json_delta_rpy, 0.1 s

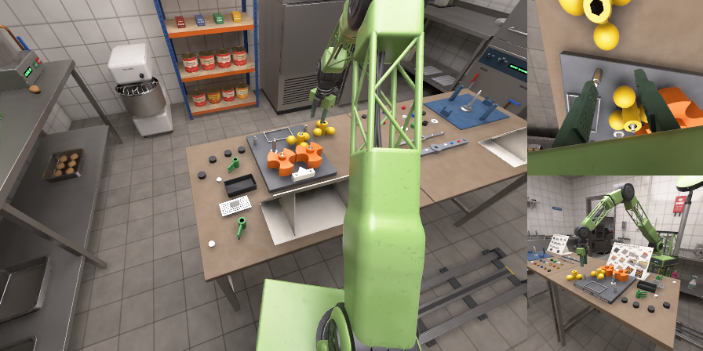R 942 63 131, -1 1 -100, -64 -77 0, 50. Base. Camera 17 205 772, 64 9 -77, 13 -99 0

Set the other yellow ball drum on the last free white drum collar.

{"arm": {"position": {"x": 15.0, "y": -11.5, "z": -5.4}, "rotation": {"roll": -0.4, "pitch": -0.2, "yaw": -1.0}}}
